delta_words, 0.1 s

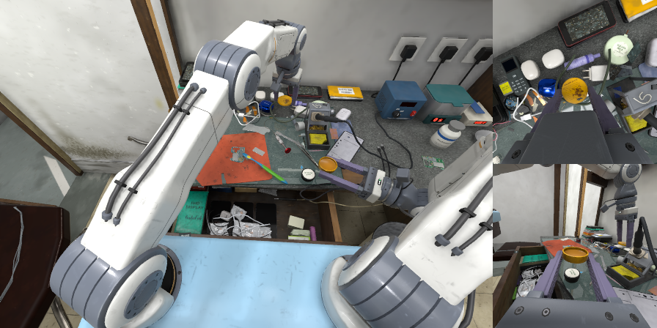R 218 497 346, -88 0 47, 47 -1 88, 47. L 135 506 639, 11 96 24, 92 0 -40, 52. Camera 575, 0 81 58, 100 0 0

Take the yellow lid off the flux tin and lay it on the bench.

R right 0 tipaway 0 close 9 L right 2 down 42 away 10 tipaway 0 close 12
